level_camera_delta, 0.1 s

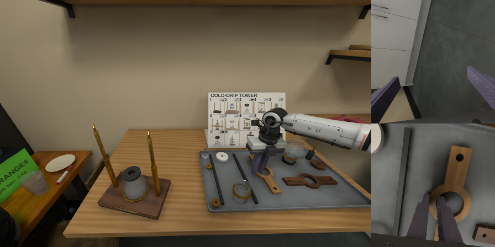R 307 482 429, 0 100 0, 100 0 7, 15. L 186 779 -434, 85 50 17, -41 82 -40, 128. Base. Head -24 30. Camera 1381, 0 50 87, 100 0 0

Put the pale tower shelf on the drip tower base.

R499474500500499500485 B500500500 E501500
